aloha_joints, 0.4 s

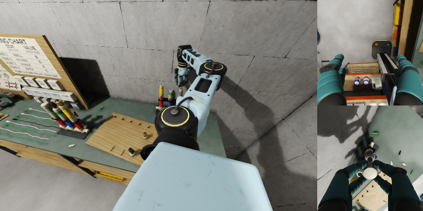R joints 79 116 -82 55 -87 92 -6, 99 -775 306, -3 0 -100, -58 81 2, 9, tips 19 -12 131, 19 13 130, -19 13 131, -19 -13 130. L joints 132 78 -95 134 -57 109 -28, 291 258 446, 0 0 -100, 0 -100 0, 112, tips 19 66 131, 19 -66 131, -19 -66 131, -19 66 131. Torso joints 830. Base. Head -74 43. Camera 73 -82 716, 20 -71 -68, -96 -27 0
[2.303, 1.356, -1.655, 2.344, -0.998, 1.899, -0.491, 1.00, 0.019, 0.066, 0.131, 0.019, -0.066, 0.131, -0.019, -0.066, 0.131, -0.019, 0.066, 0.131, 1.382, 2.017, -1.436, 0.960, -1.515, 1.601, -0.103, 0.08, 0.019, -0.012, 0.131, 0.019, 0.013, 0.130, -0.019, 0.013, 0.131, -0.019, -0.013, 0.130, 0.830, 0.000, 0.000, 0.000, -1.300, 0.747]

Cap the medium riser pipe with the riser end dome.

[2.303, 1.356, -1.655, 2.344, -0.998, 1.899, -0.491, 1.00, 0.019, 0.066, 0.131, 0.019, -0.066, 0.131, -0.019, -0.066, 0.131, -0.019, 0.066, 0.131, 1.408, 2.010, -1.498, 0.910, -1.485, 1.564, -0.150, 0.00, 0.018, -0.001, 0.126, 0.019, -0.002, 0.123, -0.019, -0.004, 0.123, -0.019, 0.001, 0.124, 0.830, 0.000, 0.000, 0.000, -1.297, 0.747]
